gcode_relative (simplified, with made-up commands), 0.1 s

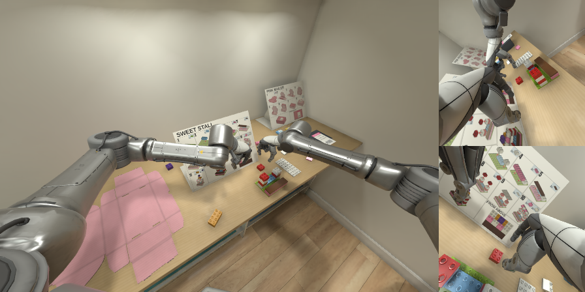R 736 -128 99, -1 0 -100, 71 70 -1, 29, tips 13 19 134, 17 82 136, 7 47 80, -11 43 71. L 618 -2 141, 7 6 -100, -71 70 -1, 21, tips 14 -25 134, 17 -77 136, 7 -47 80, -11 -43 71. Base. Head 9 40. Camera 141 14 643, 76 12 -64, 16 -99 0

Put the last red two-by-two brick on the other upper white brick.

T1 G91 G1 X0.0 Y0.9 Z-8.8 A0.0 B0.0 C0.0 S29.4
T2 G91 G1 X0.0 Y0.0 Z0.0 A0.0 B0.0 C0.0 S20.9
